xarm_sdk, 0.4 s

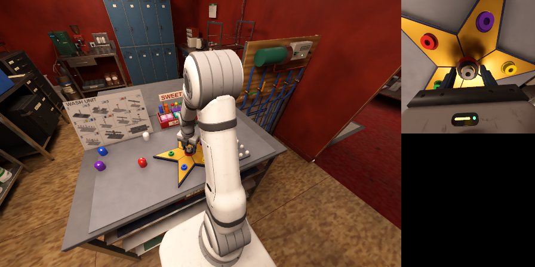R 480 -50 939, 1 0 -100, -76 -65 -1, 56. Base. Camera -2 113 1529, 66 -32 -68, -44 -90 0
arm.set_servo_cartesian([479.9, -49.5, 938.7, -179.7, -0.4, -49.7])
arm.set_gripper_position(436)
base.move(0.0, 0.0, 0.0)

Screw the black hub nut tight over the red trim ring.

arm.set_servo_cartesian([480.1, -49.5, 938.6, -179.9, -0.9, 2.3])
base.move(0.2, 0.0, 0.0)
